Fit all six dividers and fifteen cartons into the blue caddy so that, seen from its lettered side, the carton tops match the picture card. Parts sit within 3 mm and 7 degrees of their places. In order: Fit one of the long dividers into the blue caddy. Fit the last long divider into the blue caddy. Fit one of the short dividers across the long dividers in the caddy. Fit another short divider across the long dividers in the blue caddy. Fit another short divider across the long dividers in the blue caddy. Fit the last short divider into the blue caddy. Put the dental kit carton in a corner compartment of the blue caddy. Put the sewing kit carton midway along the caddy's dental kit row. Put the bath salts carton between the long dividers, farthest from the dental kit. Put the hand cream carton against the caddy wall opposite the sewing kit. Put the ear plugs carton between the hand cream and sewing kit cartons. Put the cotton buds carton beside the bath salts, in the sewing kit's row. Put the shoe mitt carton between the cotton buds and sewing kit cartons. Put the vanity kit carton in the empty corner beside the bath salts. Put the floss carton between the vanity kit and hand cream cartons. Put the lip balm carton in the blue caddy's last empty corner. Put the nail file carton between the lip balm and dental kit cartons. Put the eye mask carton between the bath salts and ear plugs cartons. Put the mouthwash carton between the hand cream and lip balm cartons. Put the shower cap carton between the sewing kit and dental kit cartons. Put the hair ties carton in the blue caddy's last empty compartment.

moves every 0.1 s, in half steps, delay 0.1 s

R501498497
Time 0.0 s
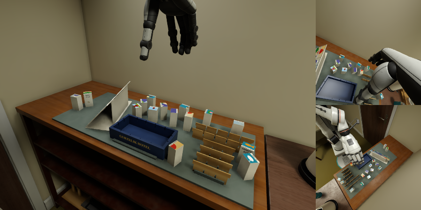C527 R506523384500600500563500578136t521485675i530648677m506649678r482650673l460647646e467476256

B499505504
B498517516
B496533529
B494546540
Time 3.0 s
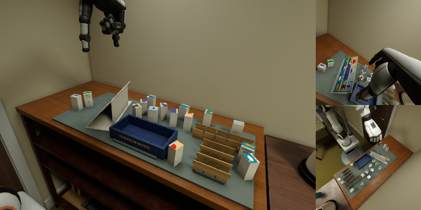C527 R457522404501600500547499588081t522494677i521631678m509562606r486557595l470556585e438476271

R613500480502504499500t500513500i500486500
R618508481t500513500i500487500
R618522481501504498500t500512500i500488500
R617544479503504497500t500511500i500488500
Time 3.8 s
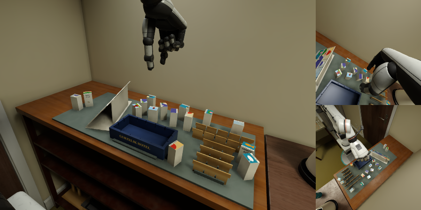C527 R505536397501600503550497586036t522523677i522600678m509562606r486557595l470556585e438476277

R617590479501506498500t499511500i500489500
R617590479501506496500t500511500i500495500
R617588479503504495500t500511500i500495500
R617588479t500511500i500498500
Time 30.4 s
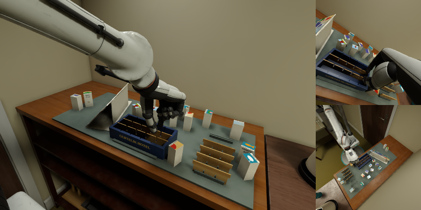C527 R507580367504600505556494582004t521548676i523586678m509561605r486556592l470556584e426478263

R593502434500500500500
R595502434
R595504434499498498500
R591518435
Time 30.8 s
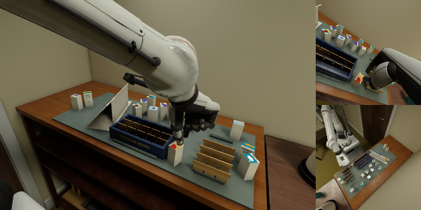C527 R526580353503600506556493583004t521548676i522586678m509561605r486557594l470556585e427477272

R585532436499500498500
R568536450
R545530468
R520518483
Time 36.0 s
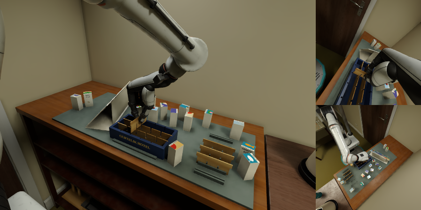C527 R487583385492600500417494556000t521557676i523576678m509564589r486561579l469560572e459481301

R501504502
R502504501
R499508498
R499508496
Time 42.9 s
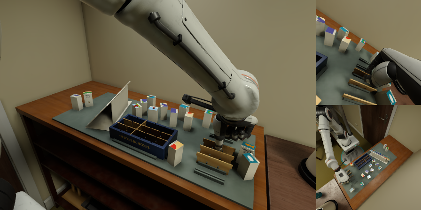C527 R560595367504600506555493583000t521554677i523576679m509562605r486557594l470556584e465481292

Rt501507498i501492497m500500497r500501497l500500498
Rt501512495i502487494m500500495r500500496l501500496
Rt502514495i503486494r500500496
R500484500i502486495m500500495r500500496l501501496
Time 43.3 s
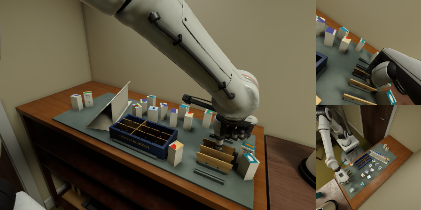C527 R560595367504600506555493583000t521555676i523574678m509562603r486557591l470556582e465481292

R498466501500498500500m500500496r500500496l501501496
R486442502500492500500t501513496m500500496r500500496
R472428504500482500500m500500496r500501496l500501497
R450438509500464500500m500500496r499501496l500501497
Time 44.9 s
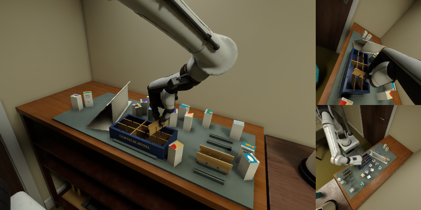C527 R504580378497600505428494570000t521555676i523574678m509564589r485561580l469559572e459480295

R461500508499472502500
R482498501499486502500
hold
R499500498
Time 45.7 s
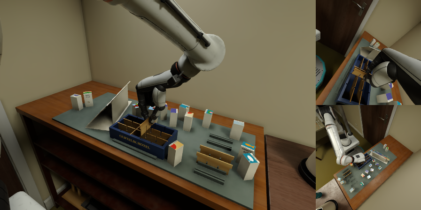C527 R496580380493600503417492555000t521555676i523574678m509564589r485561580l469559572e460481299

R504510507495502510500
R500518500
R498518499
R499512498
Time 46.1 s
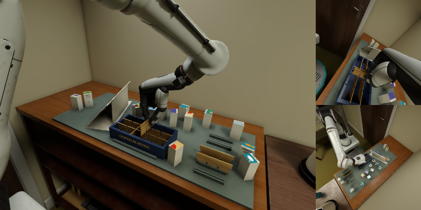C527 R497581381487599500418489557000t521555676i523574678m509564589r485561580l469559572e465483302

R500506500
R501504502
R501506502
R500508500
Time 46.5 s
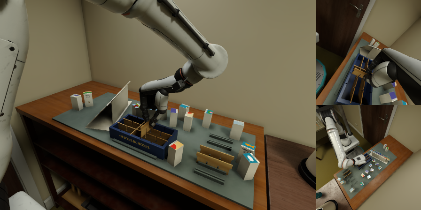C527 R497584382487599500418489556000t521555676i523574678m509564589r485561580l469559572e466484303

R499508496
R498506494
R498508494
R499508496
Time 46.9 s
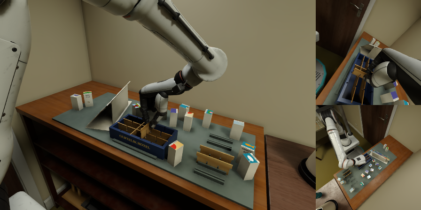C527 R497586381487599500418489556000t521555676i523574678m509564589r485561580l469559572e466484304

R500506500
R501504502t502514495i502487495
R500504500504500499500
R498506494507500496500
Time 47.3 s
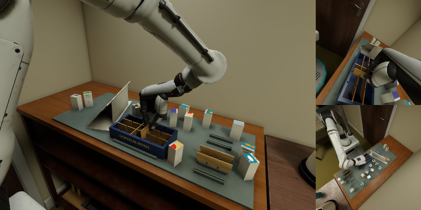C527 R497588382487599501418489556000t521555676i523574678m509564589r485561580l469559572e467484304

R498508492507500496500
R496512495505500496500
R499512496
R501508496
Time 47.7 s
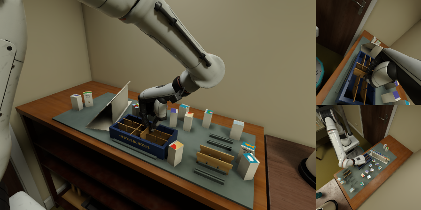C527 R497590381490599505418489556000t521555676i523574678m509564589r485561580l469559572e466483303

R501504498
R498500501
R496500501
hold
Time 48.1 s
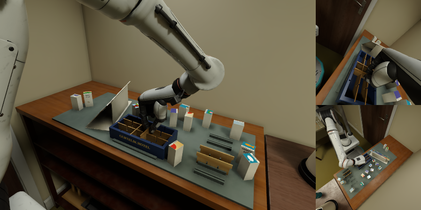C527 R497591381490599505418489556000t521556676i523574678m509564589r485561580l469559572e466484303

R499506498
R501512498t502511497i502490497
R501514498t501504499i501497499
R499510498t500499500i500501500
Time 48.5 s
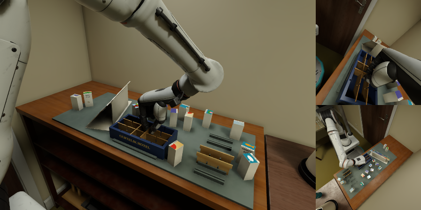C527 R497593381490599505418489556000t521555676i524574678m509564589r485561580l469559572e466484303

R499506498t500499500
Rt500498500i499501500
Rt500498500i499502500
Rt500496500i499504500
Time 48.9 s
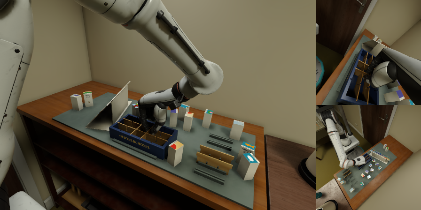C527 R497594381490599505418489556000t521553676i523576678m509564589r485561580l469559572e467484304

Ri499505499
Rt500499500m500499502r500499501l500499501
Ri499504500m500498507r501498506l500498505
R499490498t500500501i500503501m500499506r501498505
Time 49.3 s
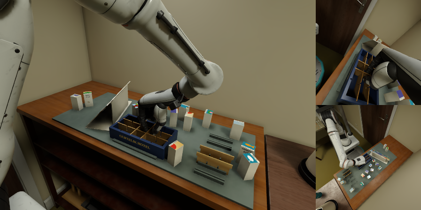C527 R497594381490599505418489556000t521550676i523580677m509563590r485560580l469559572e467484304

R499476498t500499500m500499510r501498509l501498508
R505460496500504500500t500497500i500503500m499500506r500500506l500499505
R517448493500512500500i499503500m500501506r499500505l500500504
R533452486500526500500m500500503r499500503l501500502
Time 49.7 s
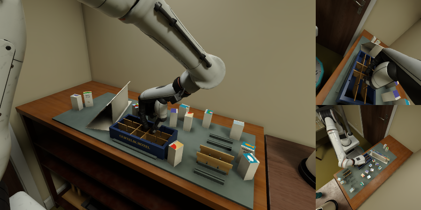C527 R498589381490599505419489558003t521549676i523584678m509562600r486558590l469556581e465483302

R553474475499542498500m500500503r500500503l501500502
R570490468499556498500m500500503l501500502
R575496465499562498500m500500503r500499502l501500502
R579498463499566498500l501499501
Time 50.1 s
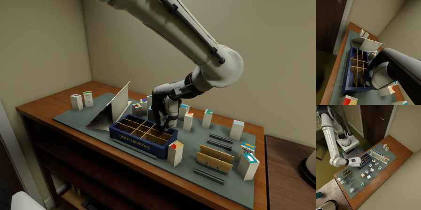C527 R508583377492599507438490578005t521548676i522586678m509562603r486558592l469556583e462480295

R579498463499564496500l501499501
R579498465499564496500
R579500465499564496500
R579500465499564496500
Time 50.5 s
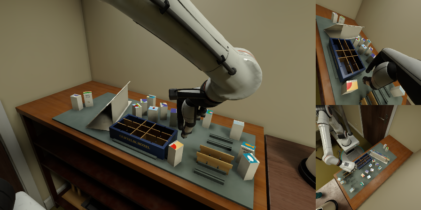C527 R528583369497600509488491599005t521548676i522586678m509562605r486557594l470555584e458478289

R577498466496564495500
R577502466496564495500
R574510469497560497500
R563514474499552496500
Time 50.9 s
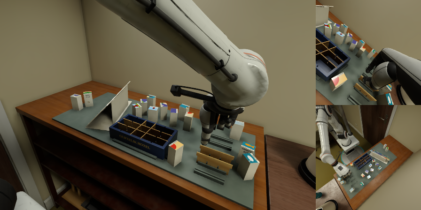C527 R545584362501600508535493594005t521548676i522586678m509562605r486557594l470555584e454477286

R543516483499536496500
R522514489498520494500
hold
R500500500
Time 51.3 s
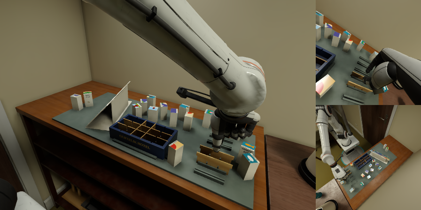C527 R554587358503600507555493583005t521548676i522586678m509562605r486557594l470555584e455478286

R500498500499500498500
hold
R498504501
R496512501
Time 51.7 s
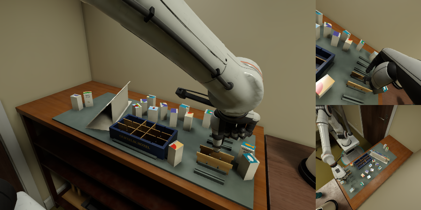C527 R554587358504600506555492583005t521548676i522586678m509562605r486557594l470555584e455478286

R496524499499500502500
R498536499
R499534498500500500500t500504500i500495500
R499522498t501503499i501496499m500500499r500500499
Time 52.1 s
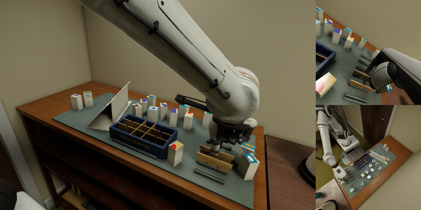C527 R553592358503600506555494583005t521548676i522586678m509562605r486557594l470555584e457478287

R499508498t500501500i500498500m499500500r500500501
Rt500503500i501495500r500500501
Rt500502501i500497501r500500501
Rt500503500i501495500r500500499
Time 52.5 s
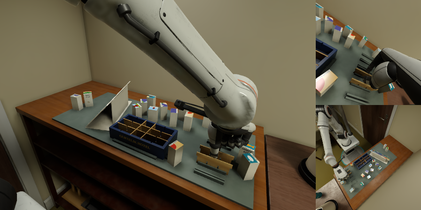C527 R553595358503600506555493583000t521551676i523581678m508562605r486557594l470555584e459479288

Rt500504500i501494500m501500500
Rt500505500
hold
Rt500502499i500495498
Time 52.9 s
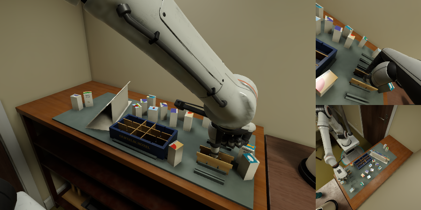C527 R553595358503600506555493583000t522554677i524576679m509562605r486557594l470555584e459478288

Rt500507497i501490496m500500497r500501497l500500498
Rt501513495i502485494m500499495r500500496l501500496
R498492501t502515495i503484494r500500496
R498476501m500500495r500500496l501501496
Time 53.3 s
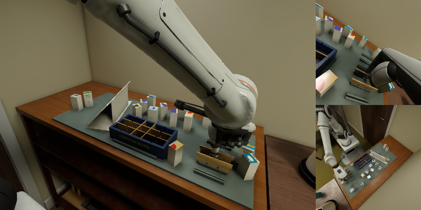C527 R553595358503600506555493583000t521555676i523574678m509562603r486557591l470555583e459478288

R492454502500496500500m500500495r500500496l501501496
R480432508500488500500r500501496
R453432518500472500500t501514495m500500496r500501496l500501497
R425452529500456500500m500500496r500501496l500501497
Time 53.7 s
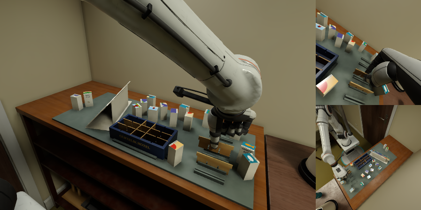C527 R550584360504600506550493586000t522555676i524574678m509561596r486557586l471556577e454477286

R405474537500444500500
R396490542501438502500m500501496r499501496l500501497
R393498545501434504500
R391502546499434504500
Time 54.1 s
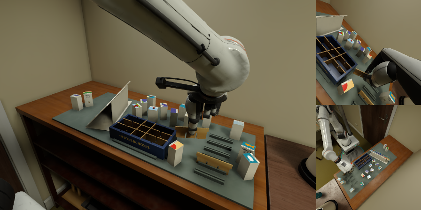C527 R530579368502600507510493599000t522556676i524574678m509562592r486558581l470558574e448476284

R389502546499434504500m500502498r500502499l500501499
R389500546501434504500
R391500546501436504500
R393502545501436504500i502485495r499502499
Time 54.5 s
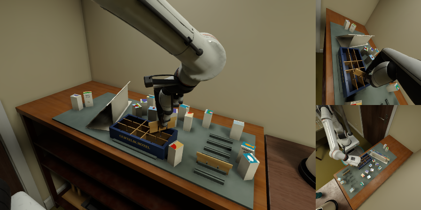C527 R509580377499600506467494594000t522556676i524574678m509564589r486560580l469559573e449477287

R394502543499436504500
R396500542499438504500
R410500536499448504500
R439502525501464504500
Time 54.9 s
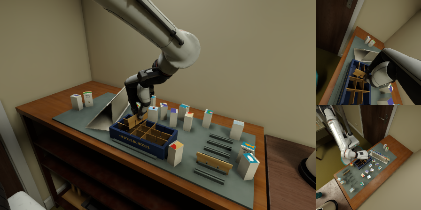C527 R483580387497600504425495566000t521555676i523574678m509564589r485561579l469559572e452478293

R467500514501480504500
R487500504
R496500499501498504500
hold
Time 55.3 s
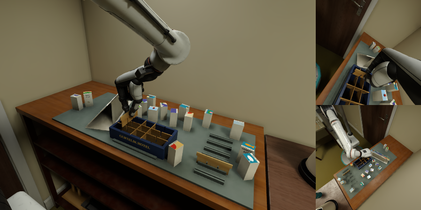C527 R477580390495600503417494555000t521555676i523574678m509564589r485561579l469559572e453479298

hold
R502508501498502507500
R503516503493504512500
R502516501495504510500
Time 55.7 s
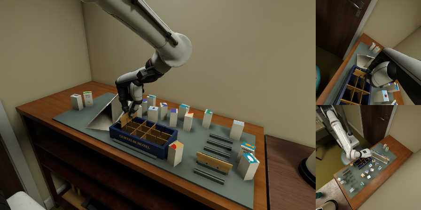C527 R477581390491600502418492556000t521555676i523574678m509564589r485561579l469559572e454480299

R500510500
R500506500
R502504501
R502504499
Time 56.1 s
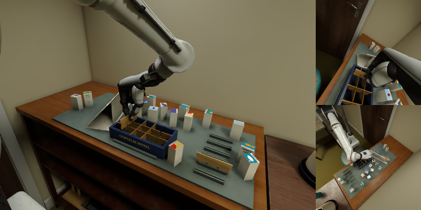C527 R477584390488599501419490557000t521555676i523574678m509564589r485561579l469559572e457481302

R499508498
R497510497
R496508495
R499508496
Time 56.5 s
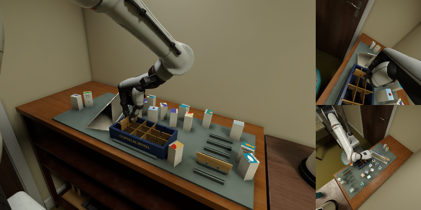C527 R477586390488599501419490557000t521555676i523574678m509564589r485561579l469559572e458481302

R501508498
R502506499
R500504500
R499504498504500499500
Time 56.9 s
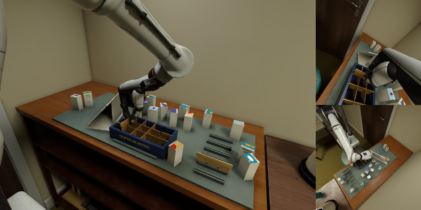C527 R477587390488599501419490557000t521555676i523574678m509564589r485561579l469559572e458481303

R499506496507500496500
R498508494507500496500
R498512494505500496500
R499512496
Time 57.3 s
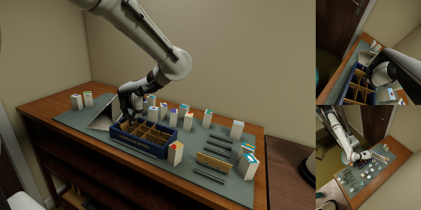C527 R477589390490599505418490557000t521555676i523574678m509564589r485561579l469559572e457481302

R501508498
R501504498
R498502499
hold
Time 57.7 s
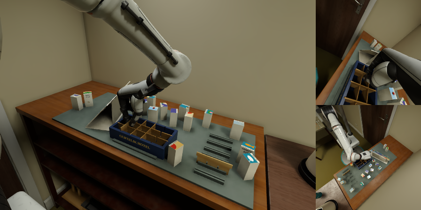C527 R477591390491599505418490557000t521555676i523574678m509564589r485561579l469559572e457481302

R498500499t503514495
R499506498
R501512498t502511497i502489496
R501514498t500504499i500496499
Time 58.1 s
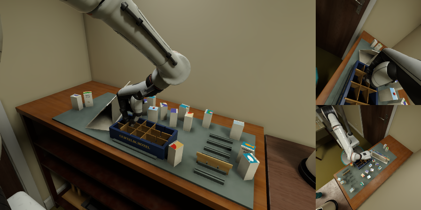C527 R477592390491599505418490557000t522555676i523574678m509564589r485561579l469559572e457481302

R499510498t499500500i500501500
R499504498t500499500i500501500
Rt500498500i499505501
Rt500498500i499504500
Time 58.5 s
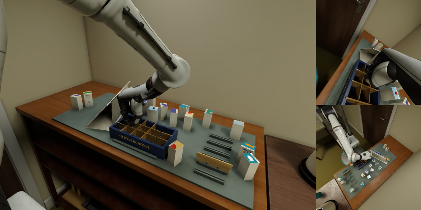C527 R477594390491599505418489557000t521553677i523574679m509564589r485561579l469559572e458481303

Rt501495500i499510500m500499502r500499502l500499502
Rt500494500i499509499m500499508r500500505l500500504
Rt501497500i499511498m500498506r500499506l500498504
Rt500501500i499505499m500499510r501495506l501497508
Ri499501500m500500505r500496506l501498505
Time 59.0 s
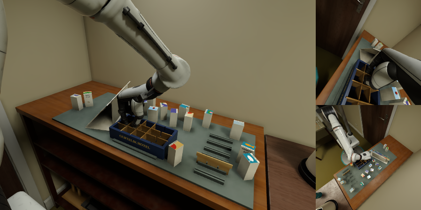C527 R477594390491599505418490557003t521548676i523581678m509563594r485561583l468559575e458481303

R500486500i500499501m499502505r500500505l501500504
R500468500t500498500i500501500m499500503r500501505l501500502
R510446493500506500500m500500503r500500503l501500502
R526434482500516500500i500501500r500500503
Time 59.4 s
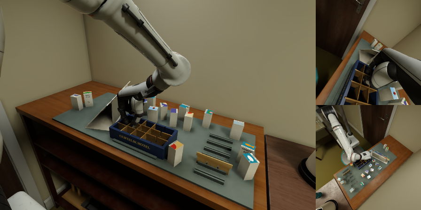C527 R477591390491599505418489557003t521549676i522584678m509564602r486558591l469557582e457481302

R553442467500534500500m500499502r500500502l500499502
R578464453500550500500
R593484442498558501500m500499502
R599496441498562499500
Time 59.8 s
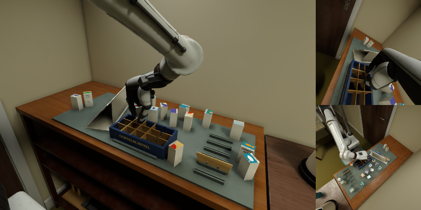C527 R488580384492599507434489575005t521547676i522586678m509562605r486557594l469555584e452478292

R603500439497564497500l501500500
R601500440499562496500
R603500439499564496500
R601500440497564497500
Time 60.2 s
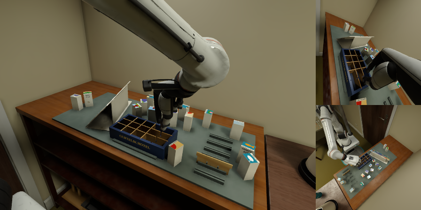C527 R510579371496599509475490596005t521547676i522586678m509562606r486557594l470555584e447476284

R601500440497564497500
R601504440496564495500
R600518443494562495500
R591532447495556497500
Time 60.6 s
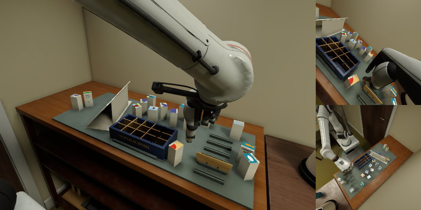C527 R532580359500600509523491597005t521547676i522586678m509562606r486557594l470555584e445476281

R571534459497544497500
R542528475499528496500
R521518487498516494500
hold
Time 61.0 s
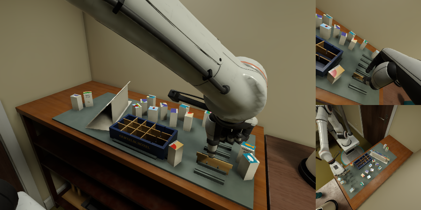C527 R548586350502600507553493584005t521547676i522586678m509562606r486557594l470555584e449476282

hold
hold
R500508500
R498520499498500501500
